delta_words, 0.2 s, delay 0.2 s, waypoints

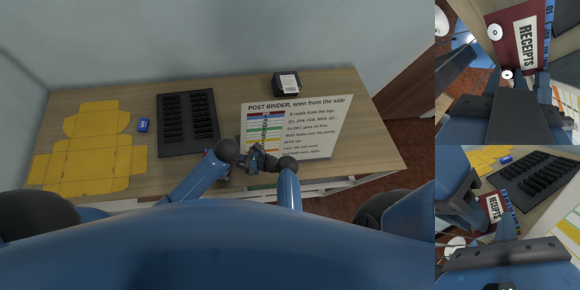R 62 765 287, -81 49 33, 38 0 93, 0. L 29 766 224, 0 100 0, 58 0 82, 32. Base. Head 0 66. Camera 854, 0 91 41, 100 0 0

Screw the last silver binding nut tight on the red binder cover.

R down 4 near 1 tipnear 1 tipright 1 L right 1 away 1 tipaway 0 close 32 B500500500 E500499
